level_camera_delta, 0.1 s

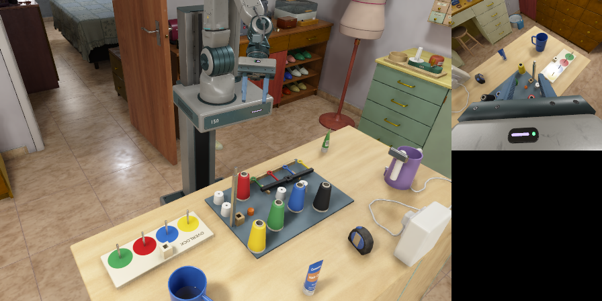R 97 438 887, -8 67 -74, -100 -1 9, 48. Base. Camera 839, 2 58 82, 100 -3 0

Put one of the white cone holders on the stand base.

R531549501512492500500 B500500500
